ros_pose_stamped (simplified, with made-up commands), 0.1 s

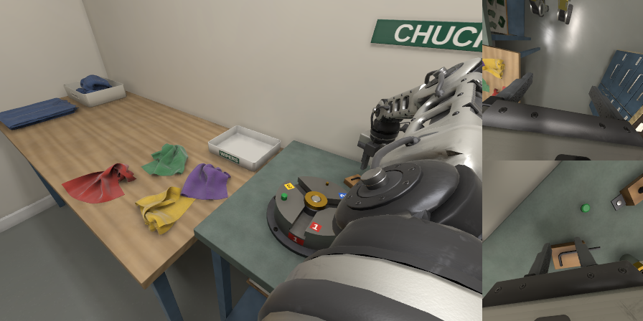R 100 -778 913, -7 -7 -100, -90 43 3, 45. L 357 188 1307, 0 0 -100, 0 100 0, 110. Base. Head -53 36. Camera 93 -70 1358, 49 -65 -58, -79 -61 0
right_pose: {position: {x: 0.0996, y: -0.7783, z: 0.9134}, orientation: {x: 0.531, y: -0.846, z: 0.010, w: 0.048}}
right_gripper: {position: 0.0449}
left_pose: {position: {x: 0.3570, y: 0.1884, z: 1.3071}, orientation: {x: 0.001, y: -1.000, z: 0.001, w: 0.000}}
left_gripper: {position: 0.1100}
base: {forward: 0.0000, left: 0.0000, turn_left: 0.000}
head: {pan: -0.919, tilt: 0.621}

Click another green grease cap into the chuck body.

right_pose: {position: {x: 0.0462, y: -0.7939, z: 0.9054}, orientation: {x: 0.424, y: -0.904, z: 0.017, w: 0.052}}
left_pose: {position: {x: 0.3570, y: 0.1883, z: 1.3071}, orientation: {x: 0.001, y: -1.000, z: 0.000, w: 0.000}}
base: {forward: -0.0001, left: 0.0000, turn_left: 0.000}
head: {pan: -0.918, tilt: 0.620}
